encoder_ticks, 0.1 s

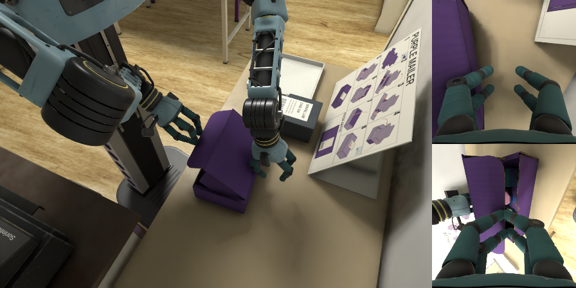R joints 75 -1 -144 120 7 -92 -42, 304 -8 944, 72 20 -67, -64 -18 -74, 0, tips 19 -5 130, 19 4 131, -19 11 133, -19 1 128. L joints 63 12 -104 66 54 -60 -94, 516 57 874, 25 6 -97, 93 26 26, 35, tips 19 26 131, 19 -25 131, -19 -25 131, -19 26 131. Torso joints 878. Base. Camera 626 -309 1535, -36 43 -83, 80 59 -5
2898,2036,414,3414,2128,1005,1572,0,19,-5,130,19,4,131,-19,11,133,-19,1,128,2762,2181,868,2798,2667,1362,973,35,19,26,131,19,-25,131,-19,-25,131,-19,26,131,878,0,0,2048

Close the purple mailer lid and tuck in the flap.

2810,2033,380,3318,2012,965,1579,0,18,-1,128,19,-5,127,-19,-3,127,-19,3,128,2758,2179,862,2803,2655,1363,990,44,19,26,131,19,-34,131,-19,-33,132,-19,27,131,878,0,0,2048
